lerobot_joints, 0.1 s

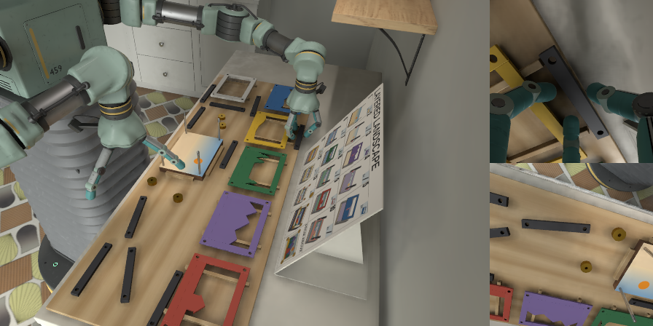R joints 88 37 -78 118 -130 125 127, 428 -146 960, 0 0 -100, 0 100 0, 142, tips 0 -109 127, 95 55 129, -95 55 129. L joints 82 32 -84 50 -129 104 -1, 641 330 848, 0 0 -100, 97 24 0, 36, tips 0 26 147, 22 -13 147, -22 -13 147. Torso joints 327. Base. Camera 918 -539 1499, -35 66 -66, 87 49 3
{"right_j1.pos": 88.1, "right_j2.pos": 36.8, "right_j3.pos": -78.0, "right_j4.pos": 117.7, "right_j5.pos": -130.3, "right_j6.pos": 124.9, "right_j7.pos": 127.3, "right_grip.pos": 100, "right_thumb_x.pos": 0.0, "right_thumb_y.pos": -109.1, "right_thumb_z.pos": 127.3, "right_index_x.pos": 95.4, "right_index_y.pos": 54.9, "right_index_z.pos": 129.1, "right_middle_x.pos": -95.4, "right_middle_y.pos": 54.8, "right_middle_z.pos": 129.1, "left_j1.pos": 81.8, "left_j2.pos": 32.2, "left_j3.pos": -84.3, "left_j4.pos": 50.0, "left_j5.pos": -128.8, "left_j6.pos": 104.1, "left_j7.pos": -1.1, "left_grip.pos": 25, "left_thumb_x.pos": 0.0, "left_thumb_y.pos": 26.1, "left_thumb_z.pos": 146.6, "left_index_x.pos": 22.3, "left_index_y.pos": -13.0, "left_index_z.pos": 146.7, "left_middle_x.pos": -22.2, "left_middle_y.pos": -13.0, "left_middle_z.pos": 146.7, "t1.pos": 326.9, "forward.pos": 0.0, "left.pos": 0.0, "turn_left.pos": 0.0}

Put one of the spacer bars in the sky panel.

{"right_j1.pos": 88.0, "right_j2.pos": 36.8, "right_j3.pos": -78.0, "right_j4.pos": 117.7, "right_j5.pos": -130.3, "right_j6.pos": 124.9, "right_j7.pos": 127.3, "right_grip.pos": 100, "right_thumb_x.pos": 0.0, "right_thumb_y.pos": -109.5, "right_thumb_z.pos": 127.0, "right_index_x.pos": 95.7, "right_index_y.pos": 54.9, "right_index_z.pos": 128.8, "right_middle_x.pos": -95.7, "right_middle_y.pos": 54.9, "right_middle_z.pos": 128.8, "left_j1.pos": 81.6, "left_j2.pos": 32.0, "left_j3.pos": -84.3, "left_j4.pos": 49.7, "left_j5.pos": -128.8, "left_j6.pos": 103.9, "left_j7.pos": -1.2, "left_grip.pos": 19, "left_thumb_x.pos": 0.0, "left_thumb_y.pos": 21.6, "left_thumb_z.pos": 146.6, "left_index_x.pos": 18.3, "left_index_y.pos": -10.5, "left_index_z.pos": 146.7, "left_middle_x.pos": -18.2, "left_middle_y.pos": -10.5, "left_middle_z.pos": 146.7, "t1.pos": 326.8, "forward.pos": -0.1, "left.pos": -0.1, "turn_left.pos": 0.0}
